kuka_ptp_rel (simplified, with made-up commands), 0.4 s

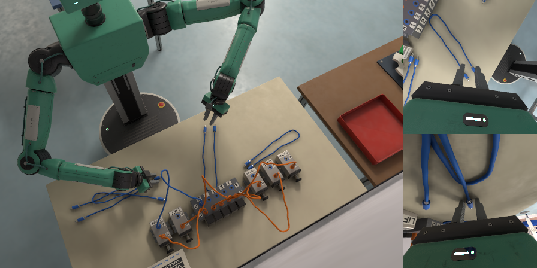R joints 55 35 -71 93 -96 62 136, 590 -63 16, 0 56 -83, -100 -1 -1, 25. L joints 116 65 -125 120 -76 53 -24, 513 260 180, 13 -38 -92, -94 -33 1, 24. Torso joints 653. Base. Camera 1057 -62 1389, -37 19 -91, 47 88 -1

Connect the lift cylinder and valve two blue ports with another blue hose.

R: PTP_REL {A1 1.11, A2 1.19, A3 0.78, A4 2.18, A5 0.64, A6 1.18, A7 1.74}
R: GRIP(0.0)
L: PTP_REL {A1 0.06, A2 0.08, A3 0.00, A4 0.11, A5 -0.05, A6 0.02, A7 0.05}
